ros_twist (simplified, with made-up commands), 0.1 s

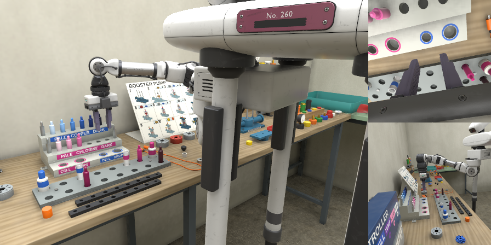R 703 90 997, 0 0 -100, -11 -99 0, 34. Base. Camera -190 576 1292, 67 -69 -28, -72 -69 0

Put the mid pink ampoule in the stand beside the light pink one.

twist: {linear: {x: -0.181, y: -0.122, z: -0.060}, angular: {x: 0.00, y: 0.00, z: 0.00}}
gripper: {position: 0.034}
cmd_vel: {linear: {x: 0.000, y: 0.000}, angular: {z: 0.00}}
